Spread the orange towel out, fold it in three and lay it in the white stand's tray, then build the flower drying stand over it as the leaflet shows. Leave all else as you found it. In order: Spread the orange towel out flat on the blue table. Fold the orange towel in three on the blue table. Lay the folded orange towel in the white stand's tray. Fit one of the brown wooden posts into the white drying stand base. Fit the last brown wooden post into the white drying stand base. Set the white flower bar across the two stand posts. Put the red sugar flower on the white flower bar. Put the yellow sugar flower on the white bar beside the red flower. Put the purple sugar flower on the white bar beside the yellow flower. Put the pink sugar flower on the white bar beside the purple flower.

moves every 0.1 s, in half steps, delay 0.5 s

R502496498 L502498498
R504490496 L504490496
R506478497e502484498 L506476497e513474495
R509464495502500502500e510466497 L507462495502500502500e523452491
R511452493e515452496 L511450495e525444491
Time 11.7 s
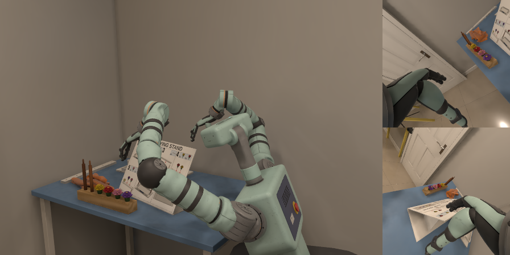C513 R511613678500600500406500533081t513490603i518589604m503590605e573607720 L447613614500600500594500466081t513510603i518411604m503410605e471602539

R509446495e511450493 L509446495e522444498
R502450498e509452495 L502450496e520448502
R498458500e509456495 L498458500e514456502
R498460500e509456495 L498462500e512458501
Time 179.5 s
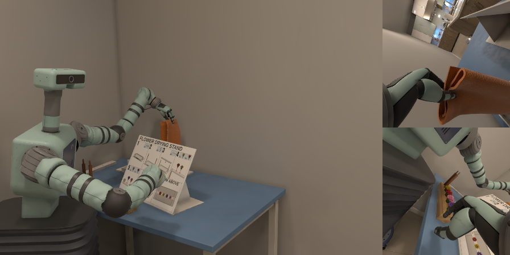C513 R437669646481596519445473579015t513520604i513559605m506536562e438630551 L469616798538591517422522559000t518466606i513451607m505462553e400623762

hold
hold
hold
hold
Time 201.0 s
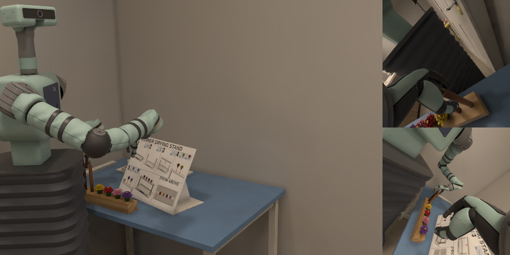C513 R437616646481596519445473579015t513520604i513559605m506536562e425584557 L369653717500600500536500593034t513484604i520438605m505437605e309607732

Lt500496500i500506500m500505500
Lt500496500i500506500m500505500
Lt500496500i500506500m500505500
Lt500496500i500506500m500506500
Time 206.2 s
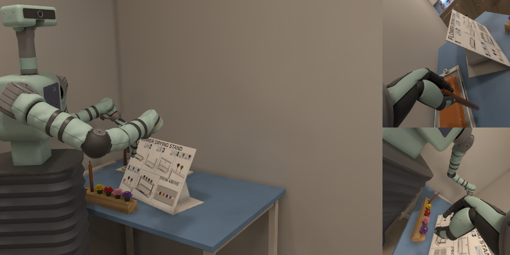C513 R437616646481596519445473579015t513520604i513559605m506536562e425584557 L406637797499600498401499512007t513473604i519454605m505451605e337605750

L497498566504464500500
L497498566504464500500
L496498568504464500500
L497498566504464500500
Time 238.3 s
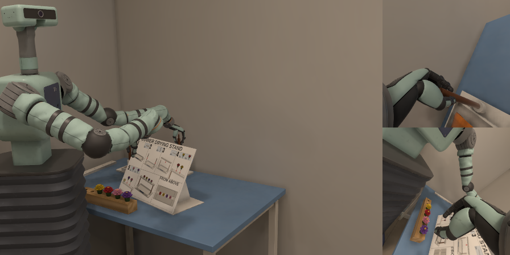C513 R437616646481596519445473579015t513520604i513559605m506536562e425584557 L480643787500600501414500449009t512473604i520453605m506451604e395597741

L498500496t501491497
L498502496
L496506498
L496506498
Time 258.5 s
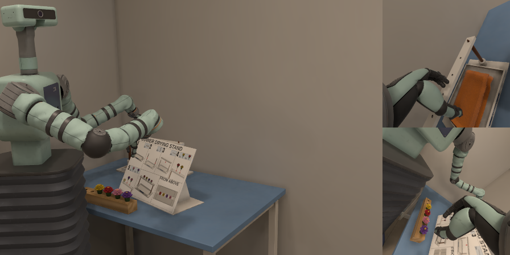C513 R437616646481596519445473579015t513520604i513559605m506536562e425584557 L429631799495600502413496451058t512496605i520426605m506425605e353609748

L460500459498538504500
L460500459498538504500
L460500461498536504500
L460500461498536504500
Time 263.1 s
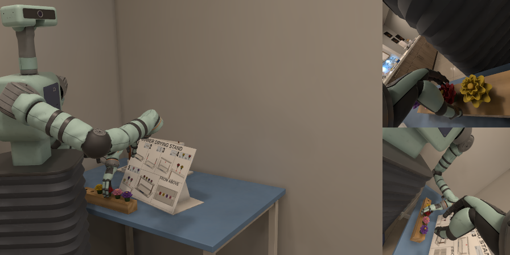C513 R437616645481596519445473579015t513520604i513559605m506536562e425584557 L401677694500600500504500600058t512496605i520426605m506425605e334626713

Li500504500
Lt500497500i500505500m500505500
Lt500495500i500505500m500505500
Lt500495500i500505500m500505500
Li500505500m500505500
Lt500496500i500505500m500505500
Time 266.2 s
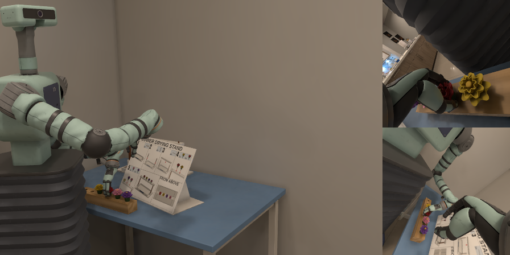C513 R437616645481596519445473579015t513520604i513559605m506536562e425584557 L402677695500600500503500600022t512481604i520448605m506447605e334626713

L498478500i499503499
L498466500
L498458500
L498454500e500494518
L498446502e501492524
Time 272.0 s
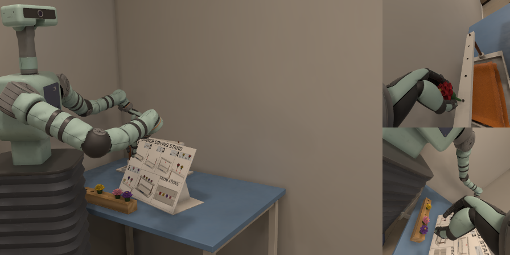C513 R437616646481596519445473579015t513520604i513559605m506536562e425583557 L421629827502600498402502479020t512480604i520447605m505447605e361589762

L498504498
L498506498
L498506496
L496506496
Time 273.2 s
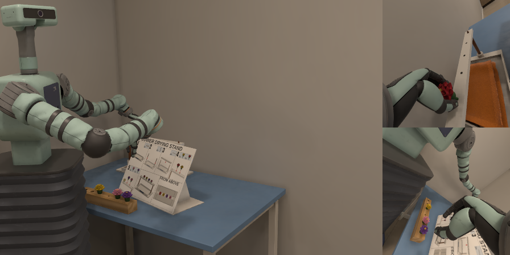C513 R437616646481596519445473579015t513520604i513559605m506536562e425583557 L421636827503600497402503479021t513481604i520448605m505447604e363589761

L498504496
hold
hold
hold
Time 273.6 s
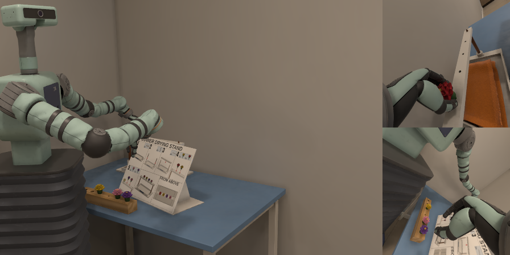C513 R437616646481596519445473579015t513520604i513559605m506536562e425583557 L421638827503600497402502479020t513480604i520448605m506447605e364589761

L496496498t500498500i500501500
Lt500499500i500501500m500501500
Lt500501500i500499500m500499500
Lt500502500i500498500m500498500
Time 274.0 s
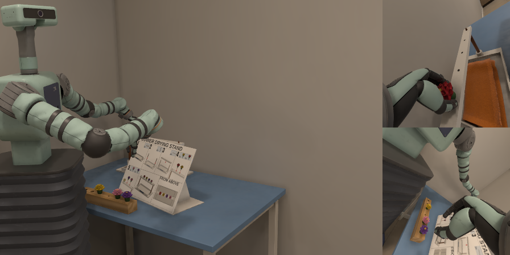C513 R437616646481596519445473579015t513520604i513559605m506536562e425583557 L421639827503600497402503479020t513480604i520448605m506447605e364590761

Lt500502500i500497500m500497500
Lt500503500i500497500m500496500
Lt500509500i500488500m500488500
Lt500514500i500483500m500484500
Lt500514500i499483500m500484500
Lt500508500
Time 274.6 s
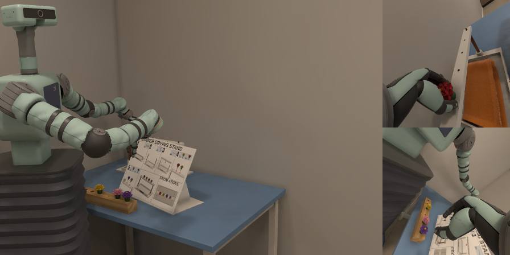C513 R437616646481596519445473579015t513520604i513559605m506536562e425583557 L421639827503600497402503479024t512482604i521446605m506446605e364589761

Lt500502500
hold
L498488498
L498476498m499499500
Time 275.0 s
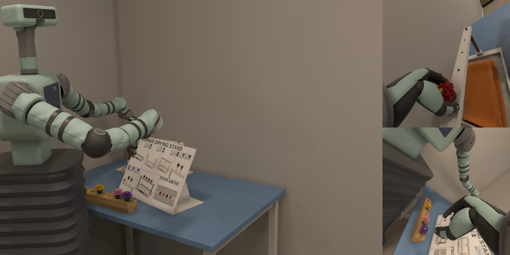C513 R437616646481596519445473579015t513520604i513559605m506536562e425583557 L421639827503600497402503479046t512492604i521433605m506433605e364589761

L496458496
L497440492500502500500
L492440479500508500500
L486456462500516498500
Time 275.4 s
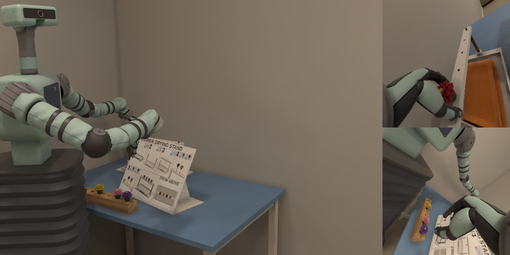C513 R437616646481596519445473579015t513520604i513559605m506536562e425583557 L421639827503600497402502479058t512496604i520426605m506426605e364589761

L482478442500524498500
L478498425500530500500
L475508417500534500500
L474512413500536500500
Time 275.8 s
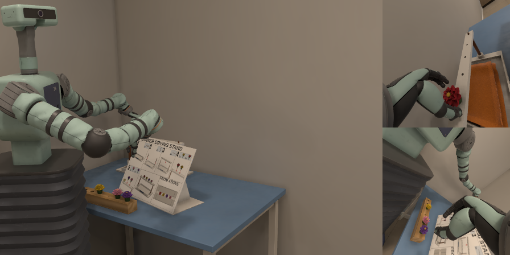C513 R437616646481596519445473579015t513520604i513559605m506536562e425583557 L421630826503600497402502481058t512496604i520426605m505425605e359590762

L474514411500538500500e461534473
L476514413498538500500e465530474
L476514413498536500500e462524476
L476514413498536500500e462520476
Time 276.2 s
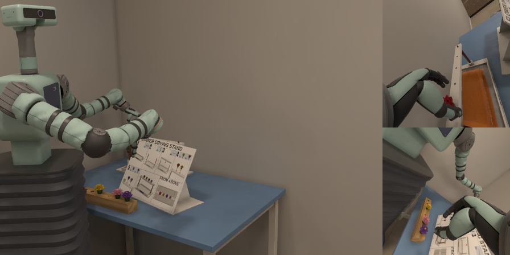C513 R437616646481596519445473579015t513520604i513559605m506536562e425583557 L417627812503600498400503500058t512496604i520426605m505425605e349597758

L474512413498536500500e464516476
L474512413498536500500
L476514413500538500500
L476518411500538500500
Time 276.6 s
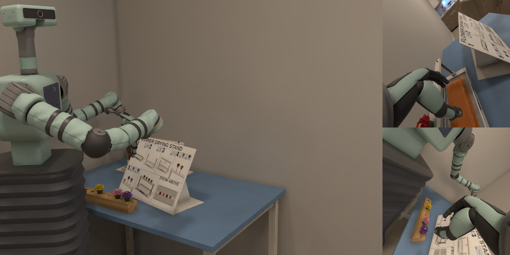C513 R437616646481596519445473579015t513520604i513559605m506536562e425584557 L412630794502600498404502527058t512496604i520426605m505425605e339604752

L476522411498536500500e475516471
L476528411498536500500e480520468
L478532411498536500500e480518468
L476534411500536500500e481518468
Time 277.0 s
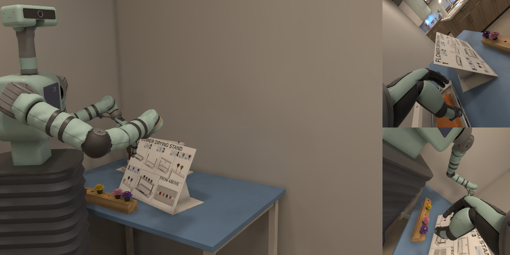C513 R437616646481596519445473579015t513520604i513559605m506536562e425584557 L407634775501600499415502552058t512496604i520426605m505425605e331607747

L476534411500536500500e484518466
L476534411498536500500e486518466
L478532411498536500500e488516466
L478534411500536500500e490516465
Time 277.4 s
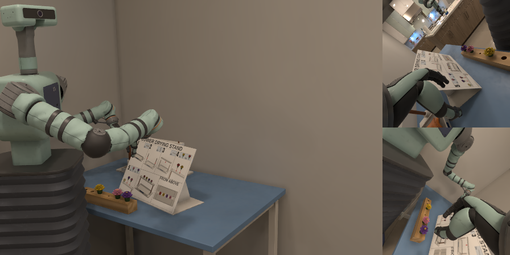C513 R437616646481596519445473579015t513520604i513559605m506536562e425584557 L402640755500600499432501573058t512496604i520426605m505425605e325610740

L476534411500536500500e492516463
L476532411500536500500e494516461
L477530415500536500500e496516463
L479530419500534500500e498514464
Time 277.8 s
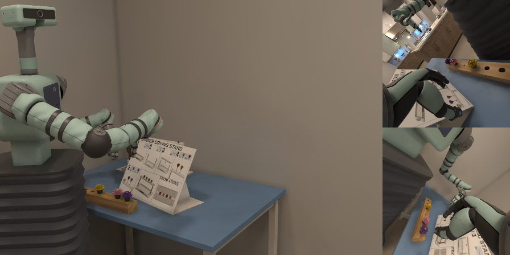C513 R437616646481596519445473579015t513520604i513559605m506536562e425584558 L397648736500600499454501589058t512496604i520426605m505425605e322614732

L482524432500528500500e500512468
L485516452500518500500
L491508473500510500500
hold
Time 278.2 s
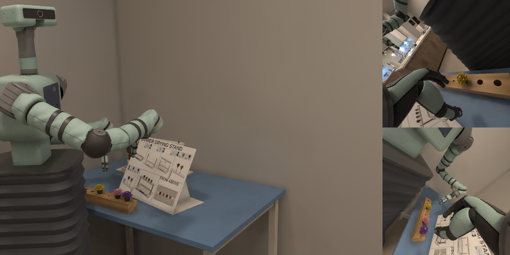C513 R437616646481596519445473579015t513520604i513559605m506536562e425584558 L392656717500600500481500598058t512496604i520426605m505425605e320618723

L498498498
hold
hold
hold
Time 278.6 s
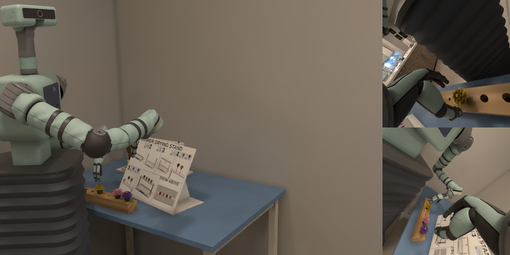C513 R437616645481596519445473579015t513520604i513559605m506536562e425584558 L389661704500600501499499600058t512496604i520426605m505425605e320620717

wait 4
L498498500
hold
L498498500
hold
hold
L498508498
L500520498
L500536498
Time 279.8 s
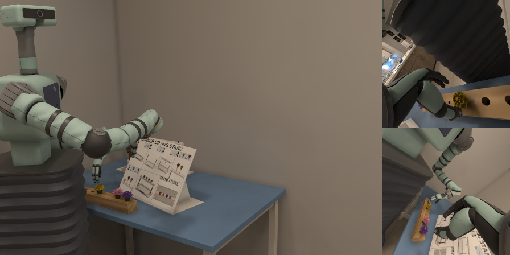C513 R437616645481596519445473579015t513520604i513559605m506536562e425584558 L389661703500600501500499600058t512496604i520426605m505425605e320620717

L500550496
L500550496500500500500
L500540496e509504495
L500526498e504500504
L498514500e502502500
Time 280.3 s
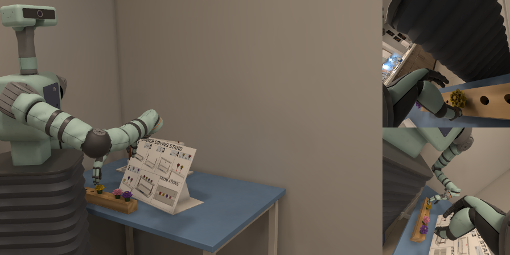C513 R437616646481596519445473579015t513520604i513559605m506536562e425584558 L389667703500600500500500600058t512496604i520426605m505425605e321621714

Le500502498
L498498500
hold
Lt500495500i500503500m500503500
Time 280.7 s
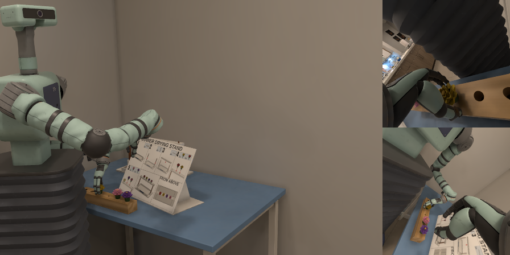C513 R437616645481596519445473579015t513520604i513559605m506536562e425583558 L389676703500600500500500600058t512496604i520426605m505425605e323623712

Lt500493500i500505500m500505500
Li500505500
Lt500494500i500505500m500505500
Lt500495500i500505500m500505500
Li500505500m500505500
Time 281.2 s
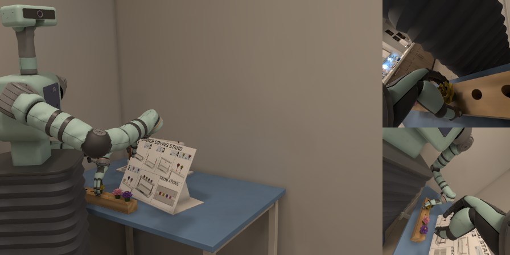C513 R437616645481596519445473579015t513520604i513559605m506536562e425584557 L389677703500600500500500600057t512495604i520426605m505426605e323623712

Lt500496500i500505500m500505500
Lt500497500i500505500m500505500
Lt500496500i500505500m500505500
Li500505500m500505500
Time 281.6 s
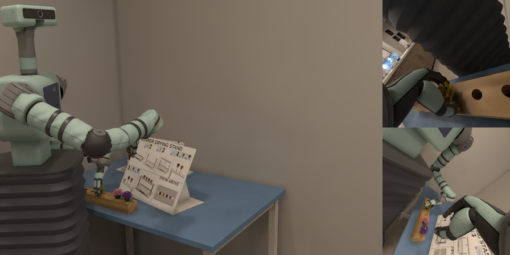C513 R437616645481596519445473579015t513520604i513559605m506536562e425584557 L389677703500600500500500600043t512488604i520432605m505432605e323623712

Lt500497500i500505500m500505500
Lt500497500i500505500m500505500
Lt500497500i500505500m500505500
Lt500497500i500505500m500505500
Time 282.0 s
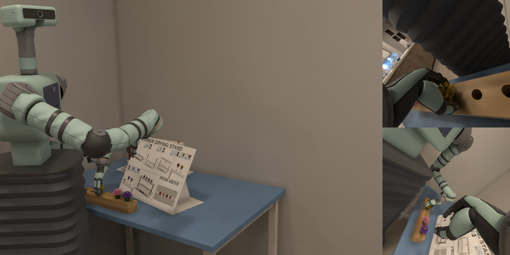C513 R437616645481596519445473579015t513520604i513559605m506536562e425584557 L389677703500600500500500600034t513484604i520438605m505438605e323623712

Lt500501500i500499500m500505500
Lm500505500
Lt500498500i500502500m501500500
Lt501494499i500504499m500500499
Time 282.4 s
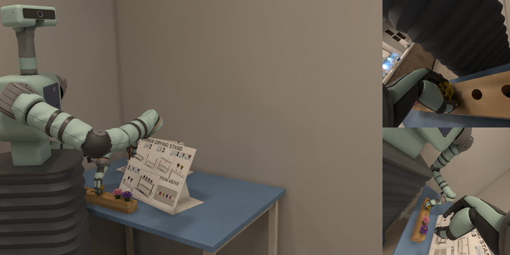C513 R437616645481596519445473579015t513520604i513559605m506536562e425584557 L389677703500600500500500600025t513481604i520444605m505444605e323623712

hold
Lm500502499
Lt500497500
hold
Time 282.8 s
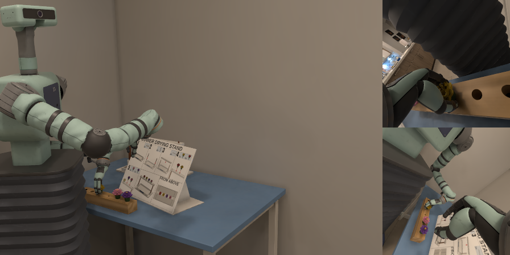C513 R437616645481596519445473579015t513520604i513559605m506536562e425584557 L389677703500600500500500600025t512482604i520444605m505447606e323623712

hold
L498490500
L498482500
L498472500
L498462500
L498456500e496492520
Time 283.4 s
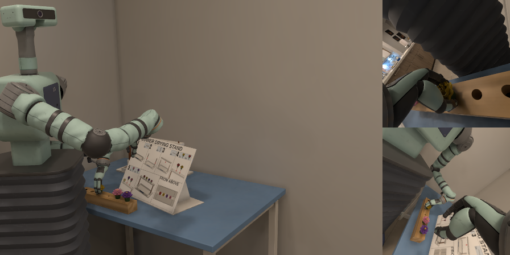C513 R437616645481596519445473579015t513520604i513559605m506536562e425584557 L389677703500600500500500600021t513480604i520446605m505446605e323623712

L500450500t500496499e497490524
L500440504m500502499e498486536
L501432512500496500500i500503500e497482546
L506436535498486500500m500503499e497480548
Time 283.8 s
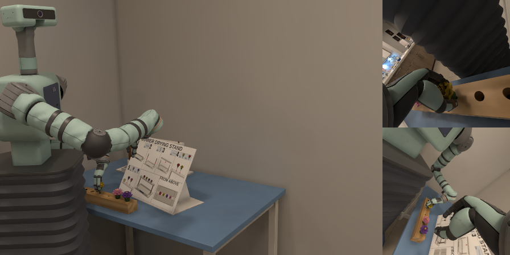C513 R437616645481596519445473579015t513520604i513559605m506536562e425584557 L389672703500600501500499600021t513480604i520446605m505446605e321621715

L512444558498476500500e499478546
L516454574498470500500t501496500e497478542
L518464587498466500500e500480536
L518468593500464500500e501482530
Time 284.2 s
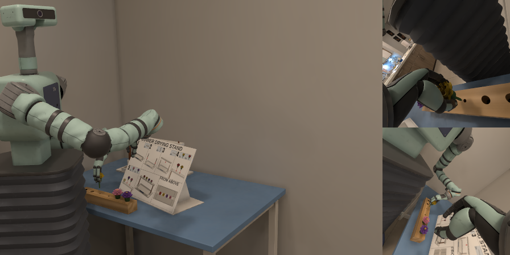C513 R437616645481596519445473579015t513520604i513559605m506536562e425584558 L390659704500600501499499600020t513479604i520446605m505447605e321618722

L518468593500464498500e503482528
L518466591500464498500e507482529
L518468589500464500500e511484529
L520468591500464500500e513484530
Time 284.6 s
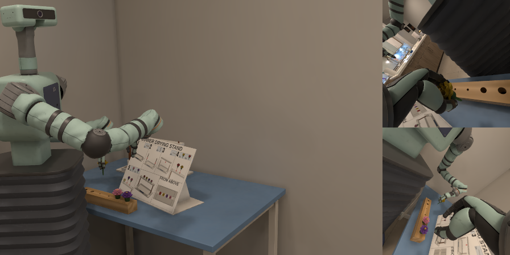C513 R437616646481596519445473579015t513520604i513559605m506536562e425584557 L393649720500600499477501597020t513480604i521446605m506447605e320614732

L520468591502464498500e515484528
L520468591502464498500e517486526
L520468589500464500500e523486527
L527474586500464500500e531490526
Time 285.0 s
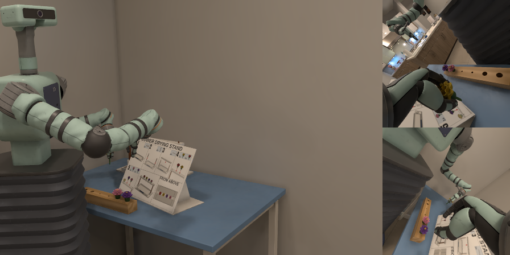C513 R437616646481596519445473579015t513520604i513559605m506536562e425584557 L398642741501600498451502587020t513480604i521446605m506447605e322610739

L533480580502464500500
L540484577504462500500
L544486575504464502500
L546488576502464502500
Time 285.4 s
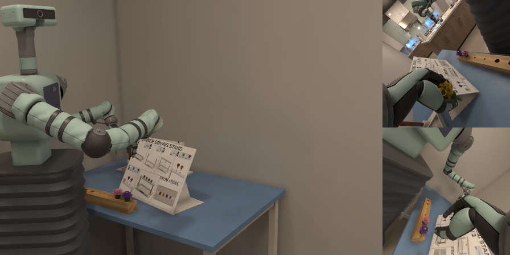C513 R437616646481596519445473579015t513520604i513559605m506536562e425584557 L403636761502600498429503571020t513479604i521446605m506447605e326606745

L548490576502462500500e560494517
L548488574504464500500e563492515
L546488574504464500500
L546488574502462502500
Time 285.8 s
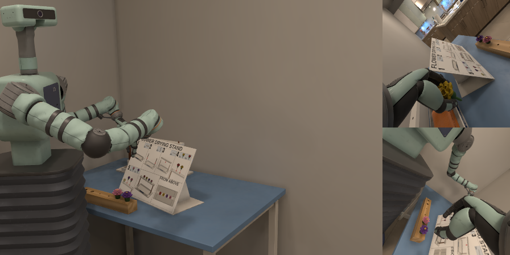C513 R437616646481596519445473579015t513520604i513559605m506536562e425584557 L411632779501600498413502549020t513479604i521446605m506447605e335603751

L546488574502464502500
L544488571504466500500
L541490565504468500500
L531492548504476502500
